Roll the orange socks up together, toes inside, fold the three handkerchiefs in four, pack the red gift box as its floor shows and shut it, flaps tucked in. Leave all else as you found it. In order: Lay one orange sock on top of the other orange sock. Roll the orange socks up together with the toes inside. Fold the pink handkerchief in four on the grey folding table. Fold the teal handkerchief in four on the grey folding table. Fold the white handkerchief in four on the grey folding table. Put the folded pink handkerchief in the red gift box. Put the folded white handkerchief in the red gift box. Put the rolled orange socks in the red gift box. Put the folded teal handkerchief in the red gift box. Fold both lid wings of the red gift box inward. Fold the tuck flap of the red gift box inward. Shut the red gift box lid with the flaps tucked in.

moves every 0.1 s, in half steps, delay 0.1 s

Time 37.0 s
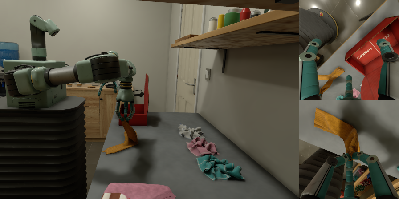C512 R471574494500600500498500400003t500498647i509510645m489508647e459509426 L438560591500600500520500598142t500582647i571459647m429459647e398526643

R484532470500536500500
R484532470500536500500
R483532473500534500500
R484528475499532498500
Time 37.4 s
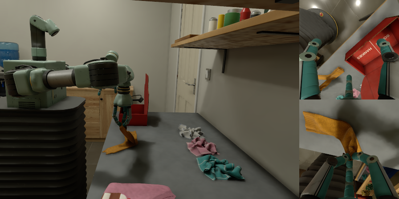C512 R469579491499600500482500402003t500498647i509510645m489508647e459514421 L438560591500600500520500598142t500582647i571459647m429459647e398526643

R485524478500526500500
R490518483500520500500
R492510488
R495504494500506500500
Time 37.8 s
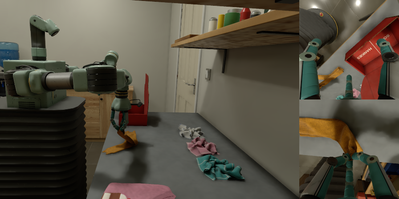C512 R467583487500600500467500406003t500498647i509510645m489508647e458518418 L438560591500600500520500598142t500582647i571459647m429459647e398526643

hold
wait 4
R498498496500502500500
R496502495500504500500
R494506492500510500500
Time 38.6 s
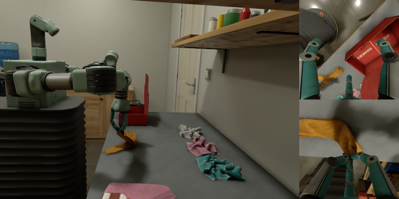C512 R466584487500600500464500407003t500498647i509510645m489508647e458518417 L438560591500600500520500598142t500582647i571459647m429459647e398526643

R490512489500514500500
R489518485501520497500
R487522482501524497500
R484526481499526498500
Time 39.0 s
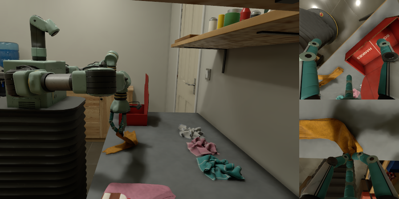C512 R466585486499600500460500409003t500498647i509510645m489508647e458520416 L438560591500600500520500598142t500582647i571459647m429459647e398526643

R484528479500526500500
R484530479500524500500
R482530480500520500500
R483530482500518500500
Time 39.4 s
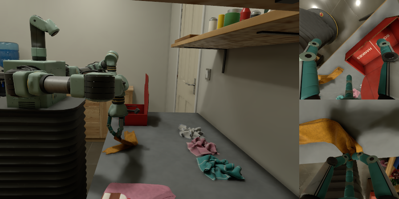C512 R463590483500600500446500416003t500498647i509510645m489508647e457524413 L438560591500600500520500598142t500582647i571459647m429459647e398526643

R483530482500516500500
R483532482500516500500
R483532482500514500500
R483532482500512500500
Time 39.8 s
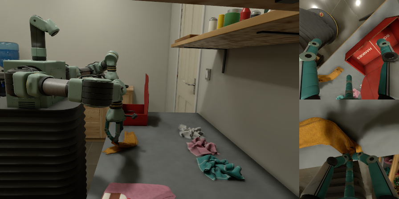C512 R461595480500600500440500420003t500498647i509510645m489508647e456528411 L438560591500600500520500598142t500582647i571459647m429459647e398526643

R483530483500510500500
R486526484500508500500
R488522488
R491516491500504500500
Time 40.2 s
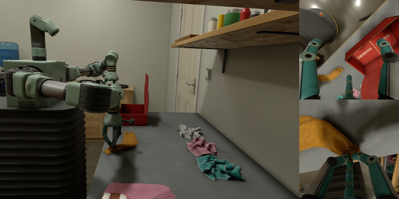C512 R459600478500600500434500425003t500498647i509510645m489508647e455532408 L438560591500600500520500598142t500582647i571459647m429459647e398526643

R493510494
hold
hold
hold
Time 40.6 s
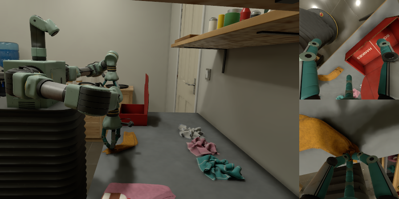C512 R458603477500600500433500426003t500498647i509510645m489508647e454533408 L438560591500600500520500598142t500582647i571459647m429459647e398526643

hold
Rt500522485i479483483m526483480
Rt500509492i488488490m516489488
Rt500486499i506498498m497500497
Rt500470501i517505501m485507500
Rt500474501i519509503m482510502
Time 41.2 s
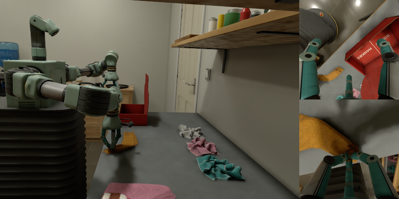C512 R458603477500600500433500426007t500491645i510507643m489506644e454533408 L438560591500600500520500598142t500582647i571459647m429459647e398526643

Rt500483500
Rt500496499i506504501m494504501
Rm499501500
hold
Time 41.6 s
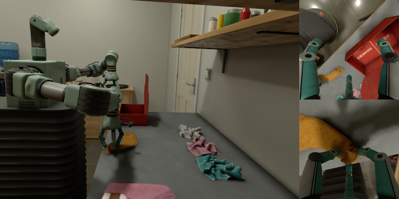C512 R458603477500600500433500426047t500469646i527516646m473516647e454533408 L438560591500600500520500598142t500582647i571459647m429459647e398526643

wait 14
R499498498
hold
hold
hold
R497494499
R497488499
R496480497
R496474495
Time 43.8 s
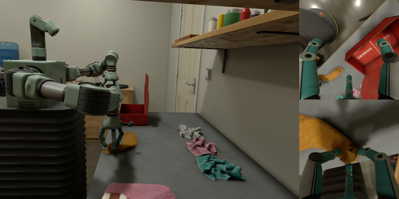C512 R458602477500600500433500426046t500469646i527516646m473516647e454533408 L438560591500600500520500598142t500582647i571459647m429459647e398526643

R495470494
R493466494
R493466494
R493466494
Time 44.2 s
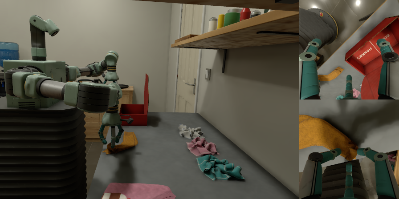C512 R457598476500600500433500426046t500469646i527516646m473516647e454531407 L438560591500600500520500598142t500582647i571459647m429459647e398526643

R496472495
R496478495
R496486497
hold
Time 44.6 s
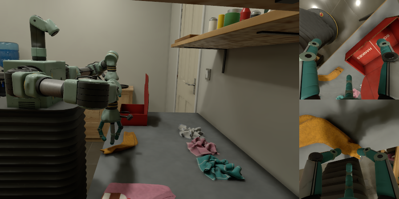C512 R457594476500600500433500426046t500469646i527516646m473516647e454528406 L438560591500600500520500598142t500582647i571459647m429459647e398526643

hold
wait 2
R496502497502500499500
R496508495
R494518492
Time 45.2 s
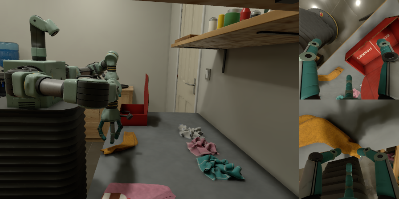C512 R457593476500600500433500426046t500469646i527516646m473516647e454527406 L438560591500600500520500598142t500582647i571459647m429459647e398526643

R492524488
R492528488500502500500
R494530487
R495526489
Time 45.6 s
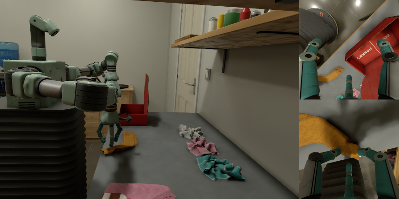C512 R456597475500600500433500426046t500469646i527516646m473516647e453530405 L438560591500600500520500598142t500582647i571459647m429459647e398526643

R493522490
hold
hold
hold
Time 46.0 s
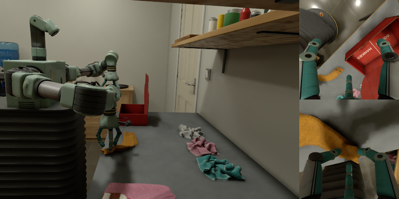C512 R455601473500600500432500427046t500469646i527516646m473516647e452532404 L438560591500600500520500598142t500582647i571459647m429459647e398526643

hold
R499500498
R499502498
R499504498
R499506498
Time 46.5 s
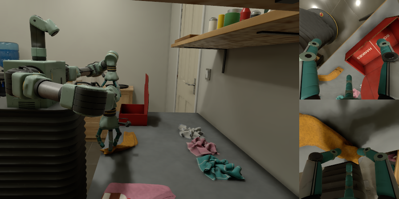C512 R455601473500600500432500427046t500469646i527516646m473516647e452533403 L438560591500600500520500598142t500582647i571459647m429459647e398526643

R497506499
R497506499
R497506499
R497508499
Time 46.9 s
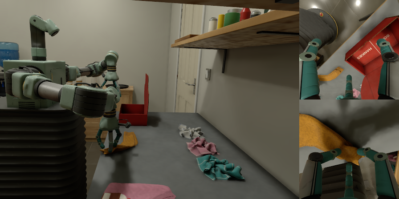C512 R455603473500600500432500427046t500469646i527516646m473516647e452533404 L438560591500600500520500598142t500582647i571459647m429459647e398526643

R499508498
R499508498
R499508498500502500500
R499508498
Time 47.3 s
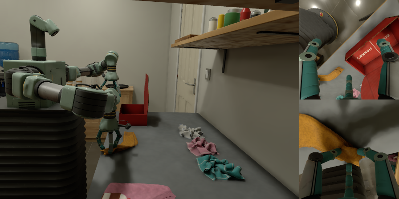C512 R455604473500600500432500427046t500469646i527516646m473516647e452534404 L438560591500600500520500598142t500582647i571459647m429459647e398526643

R497506499
R497506499
R497506499
R497508499
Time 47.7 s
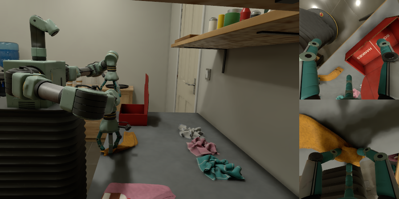C512 R455605473500600500432500427046t500469646i527516646m473516647e452535404 L438560591500600500520500598142t500582647i571459647m429459647e398526643

R499508498
R499508498t500500501
R499498498
hold
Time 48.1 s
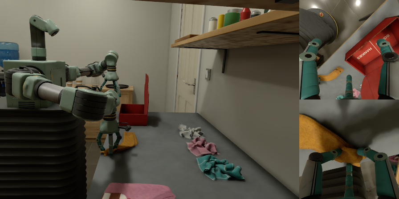C512 R456606473501600501432501427045t500470646i527516646m473516647e452536404 L438560591500600500520500598142t500582647i571459647m429459647e398526643

R496498497t500498501
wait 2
Rt500498501
Rt500501500i499499500m502499500
Rt500505500i496497500m504497500
hold
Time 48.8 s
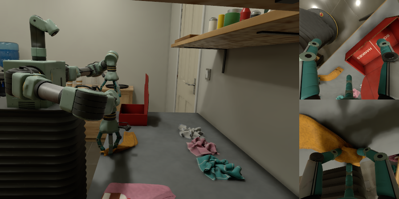C512 R455606473500600500432501427044t500470647i526516646m474515647e452536404 L438560591500600500520500598142t500582647i571459647m429459647e398526643

R496502497t500505500i496498500m504497500
Rt500505500i496498500m504498500
Rt500506500i496498500m504498500
Rt500506500i496498500m505498500
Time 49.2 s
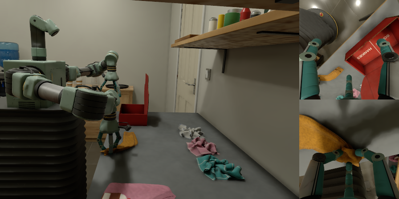C512 R456606474501600501432501427034t500475647i522513646m479512647e452536404 L438560591500600500520500598142t500582647i571459647m429459647e398526643

R496504495t500504499i496498500m505498500
Rt500500499i496497500m505497500
Ri496497500m504497500
R496502495i496497500m505497500
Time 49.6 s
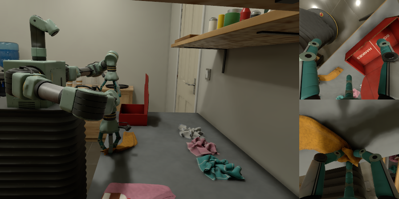C512 R456606474501600501432501427026t500477647i518511647m483510647e452536404 L438560591500600500520500598142t500582647i571459647m429459647e398526643

Ri496498500m505497500
R498502496i495498500m505497499
Rt500499500i495497500m505497499
Ri495497500m505497500
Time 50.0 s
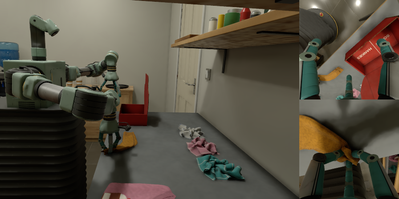C512 R455606473501600501432501427019t500476646i513508647m488507647e452536404 L438560591500600500520500598142t500582647i571459647m429459647e398526643

Ri495497500m505497500
Ri494497499m505497499
R499504498i493496499m507497499
Ri493496499m502500499
R499504498t500506498i489494494m511495494
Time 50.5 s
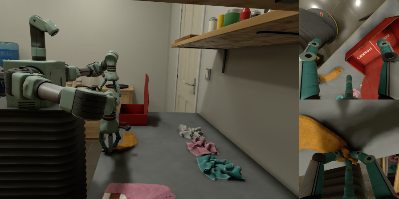C512 R455606473500600500432500427015t500475646i510505648m491504648e452536404 L438560591500600500520500598142t500582647i571459647m429459647e398526643

R499504498t500515494i478488485m522489485
R497502499t500522489i470484475m530484476
Rm530486477
R497500499t500515492
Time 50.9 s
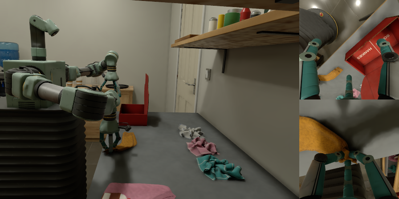C512 R455606473500600500432500427006t500483643i509501647m492500646e452536404 L438560591500600500520500598142t500582647i571459647m429459647e398526643

R497502499t500515493
hold
hold
hold
R497504499
hold
R497502499
hold
hold
hold
R497504499
hold
R497502499
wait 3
R499496498
R500492500497500504500
R500486500495500504500
